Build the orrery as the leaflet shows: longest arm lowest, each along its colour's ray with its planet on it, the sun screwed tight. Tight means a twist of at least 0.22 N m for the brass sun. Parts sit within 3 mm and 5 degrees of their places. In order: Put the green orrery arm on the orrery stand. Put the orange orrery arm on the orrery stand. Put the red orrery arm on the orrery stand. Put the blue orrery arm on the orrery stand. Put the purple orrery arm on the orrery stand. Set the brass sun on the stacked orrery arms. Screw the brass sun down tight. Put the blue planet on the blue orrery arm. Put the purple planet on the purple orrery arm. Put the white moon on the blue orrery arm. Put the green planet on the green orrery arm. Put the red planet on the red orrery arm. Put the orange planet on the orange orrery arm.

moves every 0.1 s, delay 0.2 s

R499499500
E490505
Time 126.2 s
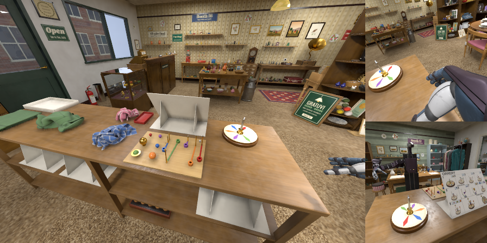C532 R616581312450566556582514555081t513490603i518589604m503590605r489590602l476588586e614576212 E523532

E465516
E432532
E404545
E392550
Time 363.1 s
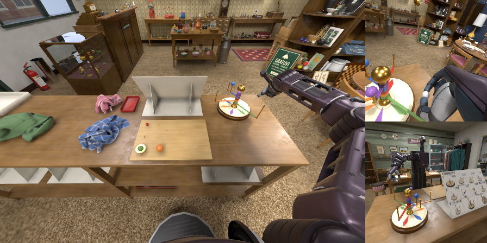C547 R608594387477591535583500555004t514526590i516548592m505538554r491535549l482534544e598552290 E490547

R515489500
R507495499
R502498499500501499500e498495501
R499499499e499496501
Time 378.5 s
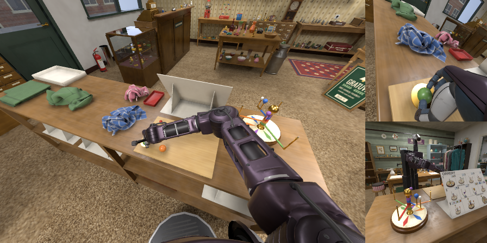C547 R451639339476597491463500593014t514522590i514559591m505537556r492535550l482534546e534573316 E490547

R499496500e499494501
R499492499
R499487499
R500485499
R500481499
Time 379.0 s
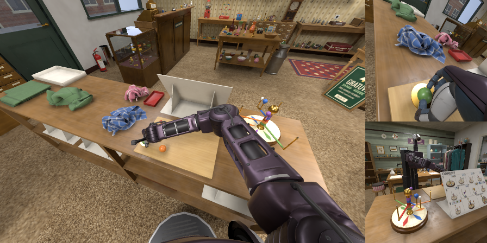C547 R450636339476597491463500593014t514522590i514559591m505537556r492535550l482534546e534571316 E490547

R500480499
R499483499
R499488499
R499493499
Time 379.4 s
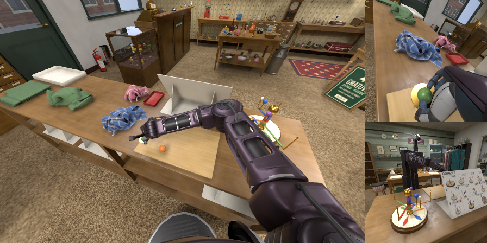C547 R451629339476597491463500593014t514522590i514559591m505537556r492535550l482534546e535567317 E490547

hold
hold
hold
B500502497
B501506489
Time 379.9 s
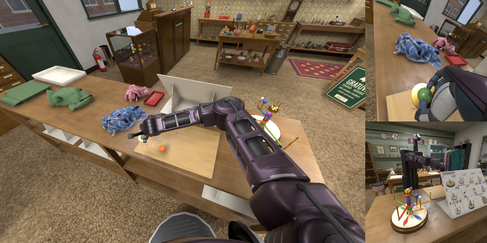C547 R450627339476597491463500593014t514522590i514559591m505537556r492535550l482534546e535566317 E490547

B503513476
B504519463
B506526452
B507531441
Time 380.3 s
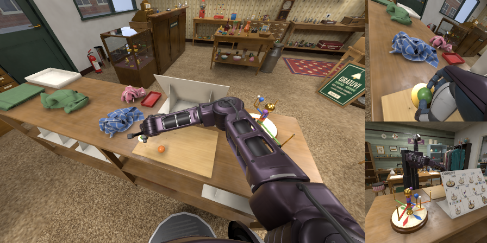C547 R450627339476597491463500593014t514522590i514559591m505537556r492535550l482534546e534566317 E490547

B508535434
R500500499 B509539426
B510541423
B511542419
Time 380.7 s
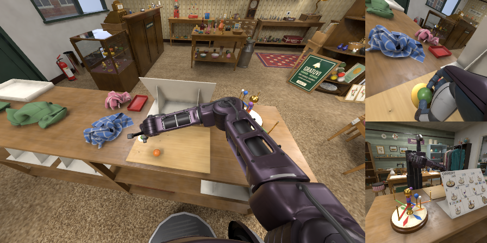C547 R450627339476597491463500593014t514522590i514559591m505537556r492535550l482534546e535566318 E490547

B511542420
B510541422
B509539427
B509535434
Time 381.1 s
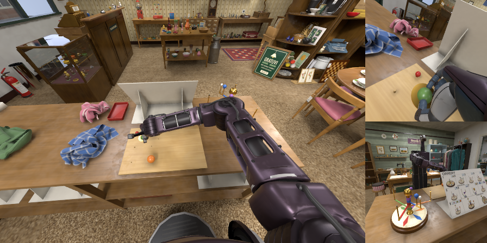C547 R451627339476597491463500593014t514522590i514559591m505537556r492535550l482534546e535566318 E490547

B507530443
B506525451
B504519463
B503513476
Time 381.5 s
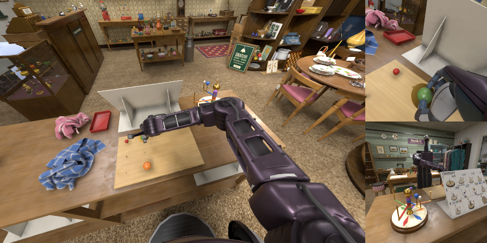C547 R451627339476597491463500593014t514522590i514559591m505537556r492535550l482534546e536566317 E490547

hold
hold
hold
hold
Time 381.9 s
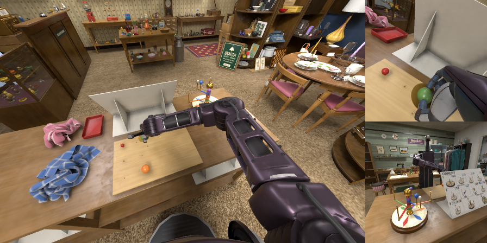C547 R451627339476597491463500593014t514522590i514559591m505537556r492535550l482534546e535566317 E490547

hold
hold
R508497502500502500500
R519495507500505500500
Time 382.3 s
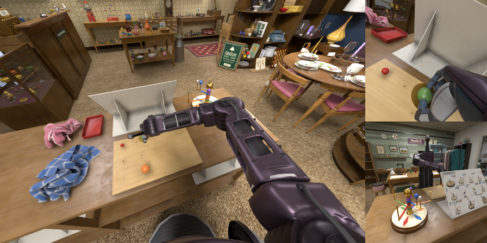C547 R451627339476597491463500593014t514522590i514559591m505537556r492535550l482534546e535566317 E490547

R531492512500507500500
R539491514500509500500e531491500
R546489516500510500500
R550488519500511500500
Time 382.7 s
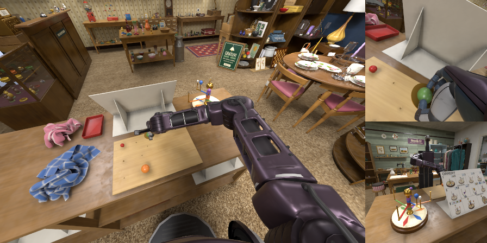C547 R462624344475597493472500596014t514522590i514559591m505537556r492535550l482534546e545563318 E490547

R551487520500512500500
R550488519500512499500e537490491
R551487519500512499500e534488490
R550487519500512500500e534488488
